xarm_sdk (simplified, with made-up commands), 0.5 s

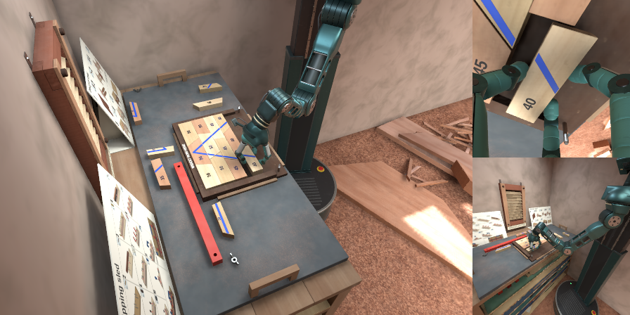R 440 -338 66, 0 -2 -100, -31 95 -2, 47, tips 0 -37 153, 25 15 152, -25 15 151. Base. Camera 1208 -465 872, -69 6 -72, 8 100 1
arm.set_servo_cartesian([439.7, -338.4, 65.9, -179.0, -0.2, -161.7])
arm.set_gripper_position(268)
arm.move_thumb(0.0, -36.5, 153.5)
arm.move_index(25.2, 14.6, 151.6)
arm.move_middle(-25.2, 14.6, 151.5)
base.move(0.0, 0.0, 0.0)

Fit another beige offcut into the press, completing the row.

arm.set_servo_cartesian([439.9, -338.7, 60.3, -178.9, -0.2, -161.7])
arm.set_gripper_position(183)
arm.move_thumb(0.0, -30.0, 151.0)
arm.move_index(24.2, 14.1, 150.6)
arm.move_middle(-24.2, 14.1, 150.5)
